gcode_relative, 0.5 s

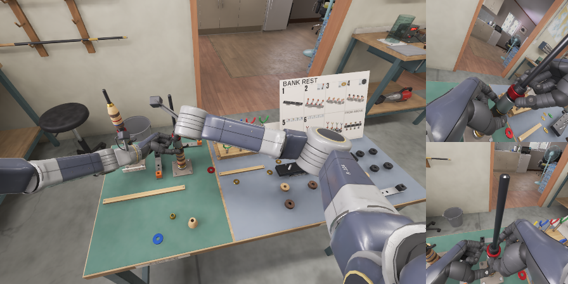R 615 1 189, 26 43 -86, 86 -52 -1, 13, tips 13 27 124, 15 67 125, 7 44 66, -9 40 58, -21 39 53. L 619 10 127, -15 -92 -37, -99 16 0, 14, tips 16 -26 124, 16 -65 126, 6 -45 63, -10 -43 56, -22 -42 50. Base. Head -12 45. Camera 114 -17 645, 69 -15 -71, -21 -98 0

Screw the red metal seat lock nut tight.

T1 G91 G1 X-1.4 Y3.2 Z0.7 A-0.2 B-0.3 C-40.0 S0.0
T1 M100 (middle) 0.0 1.0 -1.5
T1 M100 (ring) -0.9 0.7 -0.3
T2 G91 G1 X0.1 Y0.9 Z-0.1 A0.0 B0.0 C0.0 S0.2
